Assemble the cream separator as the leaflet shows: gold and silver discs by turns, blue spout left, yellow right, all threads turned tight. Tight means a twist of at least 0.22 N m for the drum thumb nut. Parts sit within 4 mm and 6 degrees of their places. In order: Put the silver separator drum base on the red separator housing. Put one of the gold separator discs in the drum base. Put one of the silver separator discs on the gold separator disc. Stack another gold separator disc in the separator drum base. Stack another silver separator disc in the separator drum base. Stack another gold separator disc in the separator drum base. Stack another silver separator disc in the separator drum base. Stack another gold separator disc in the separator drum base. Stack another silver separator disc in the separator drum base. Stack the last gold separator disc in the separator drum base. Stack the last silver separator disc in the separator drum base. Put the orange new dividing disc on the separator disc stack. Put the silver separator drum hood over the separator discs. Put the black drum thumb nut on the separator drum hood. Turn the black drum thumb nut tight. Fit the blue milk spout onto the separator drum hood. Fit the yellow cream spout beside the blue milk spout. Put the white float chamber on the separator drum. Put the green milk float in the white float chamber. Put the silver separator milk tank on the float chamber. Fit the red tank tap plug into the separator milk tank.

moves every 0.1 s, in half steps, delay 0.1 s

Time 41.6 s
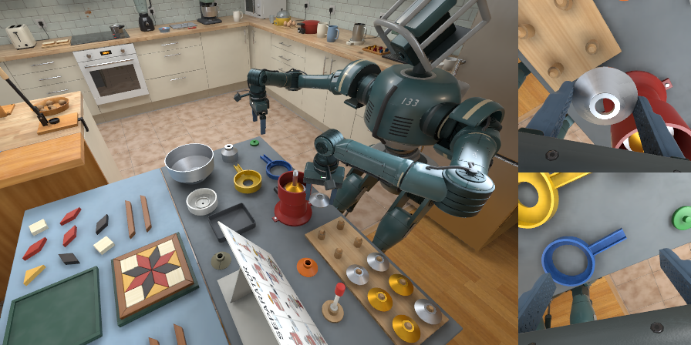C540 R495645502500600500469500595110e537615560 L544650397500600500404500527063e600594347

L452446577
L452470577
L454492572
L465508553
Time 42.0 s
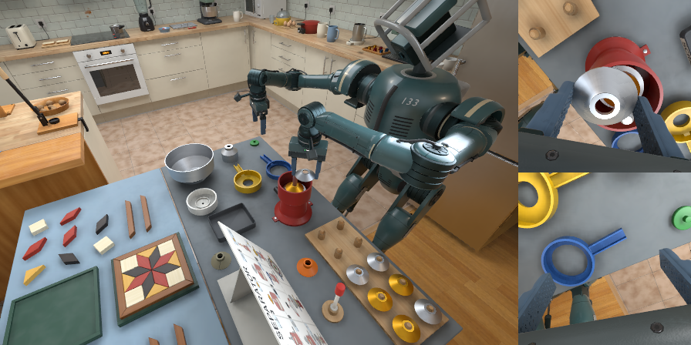C540 R496645502500600500469500595110e537615560 L534640414500600500404500527063e587588362

L479512531
L491508515
hold
hold
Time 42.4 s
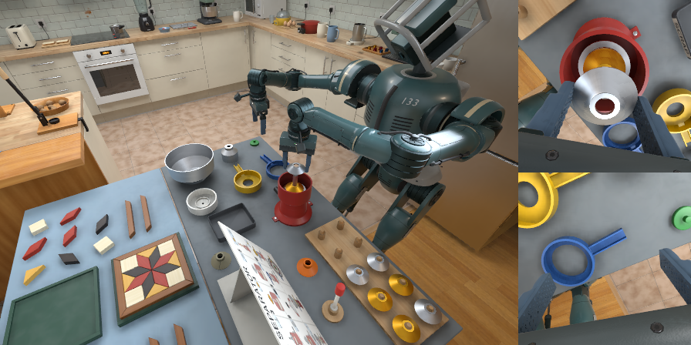C540 R495645502500600500469500595110e537615560 L528641422500600500404500527063e582589370

hold
hold
L499512498
L499526498
L501534497
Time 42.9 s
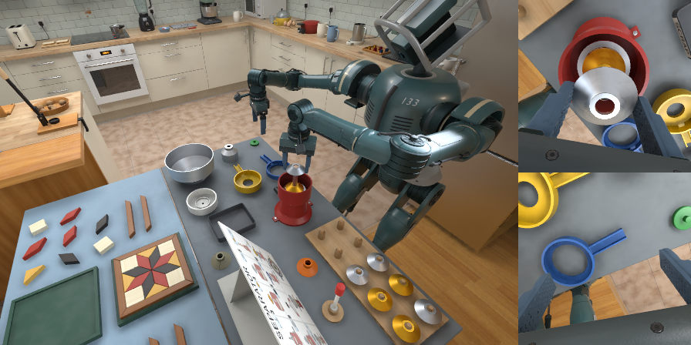C540 R496645502500600500469500595110e537615560 L528643422500600500404500527063e582590369

L499536498
L500546500
L500554500
L500556500
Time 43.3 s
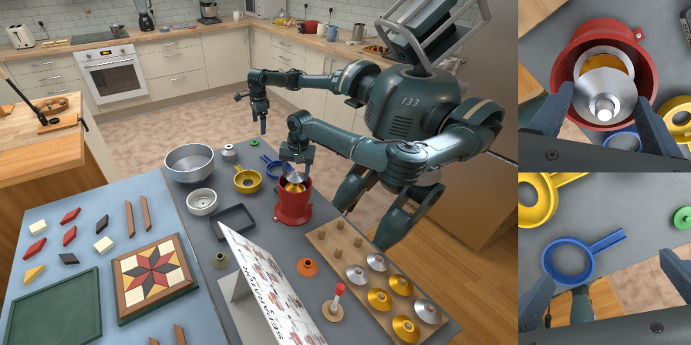C540 R496645502500600500469500595110e537615560 L528652422500600500404500527063e582594369

L500550500
L500536500
L500522500500500500510
L500510500502500499508
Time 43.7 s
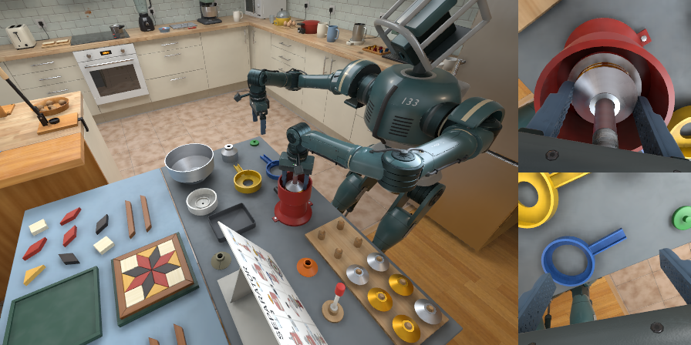C540 R495645502500600500469500595110e537615560 L528662422500600500404500527063e581599369

hold
L500500500500500500500
hold
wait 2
L500486500
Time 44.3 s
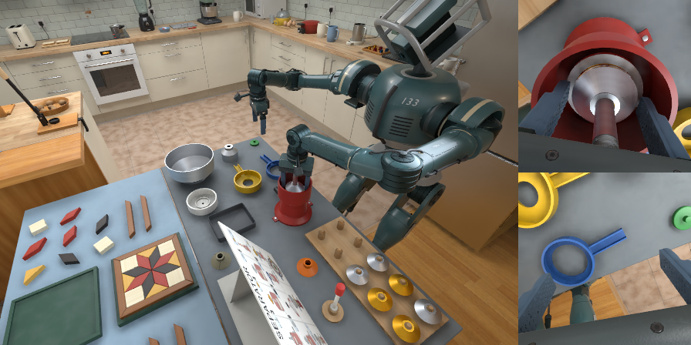C540 R495645502500600500469500595110e537615560 L528663422500600500404500527071e581600369

L499470498
L500446496
L505426491
L516418477
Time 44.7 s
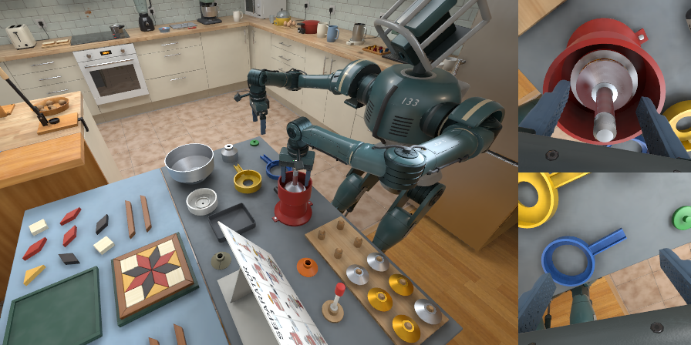C540 R495645502500600500469500595110e537615560 L528654421500600500404500527071e582597369

L526428460
L536458440
L546490426500500500506
L549516418
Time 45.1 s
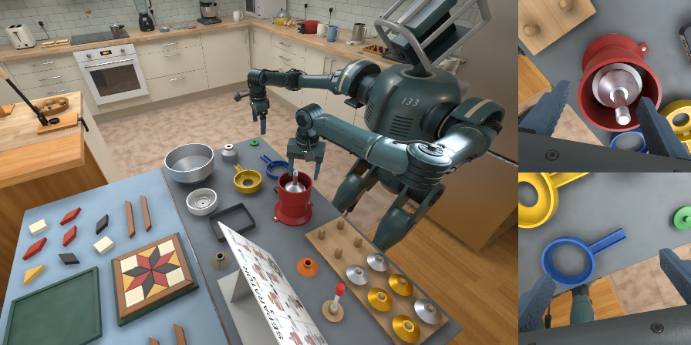C540 R495645502500600500469500595110e537615560 L535642411500600500404500527071e588590361

L550532416e565510435
L550540416
L550540418
L550540418
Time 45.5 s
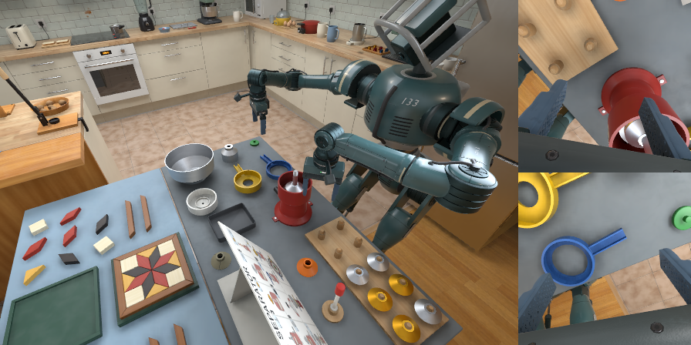C540 R495645502500600500469500595110e537615560 L546648393499600500404499527077e602592346

L550540416
L550540416
L550540416
L550540418
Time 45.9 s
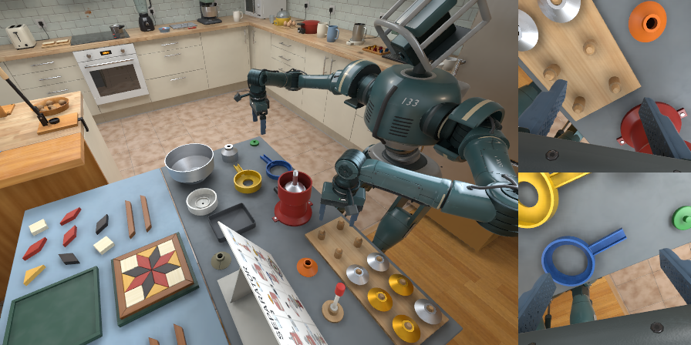C540 R495645502500600500469500595110e537615560 L557657375500600501404499527077e619597336

L552540417
L550540416
L550538416e574508488
L550538416e569504493
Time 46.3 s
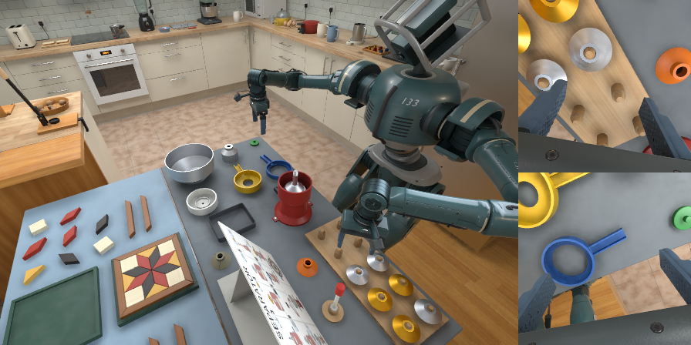C540 R496645502500600500469500595110e537615560 L568666357500600501404500527077e636601331

L550540418e566506496
L547538424e555506499
L541532431498500501500
L530522449
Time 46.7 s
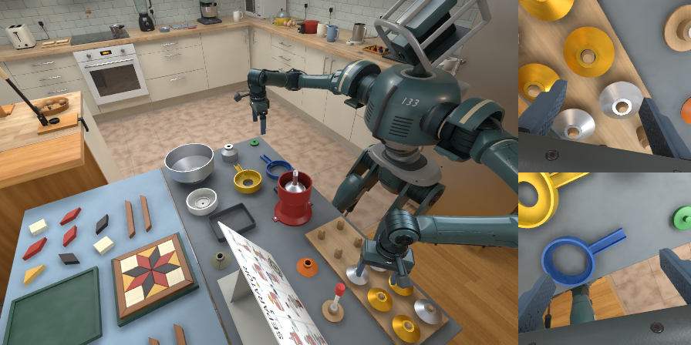C540 R495645502500600500469500595110e537615560 L578674340500600501404500527077e650603330

L518514468
L507506486
hold
hold
